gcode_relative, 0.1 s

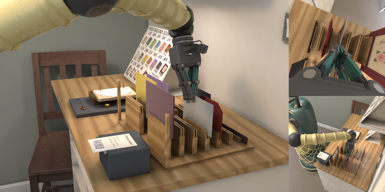R 810 -81 153, 8 -33 -94, -97 -24 0, 1. Base. Camera 505 -993 463, 17 93 -31, 98 -18 0

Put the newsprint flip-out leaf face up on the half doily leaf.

G91 G1 X-0.5 Y0.6 Z9.9 A0.0 B0.0 C0.0 S0.0
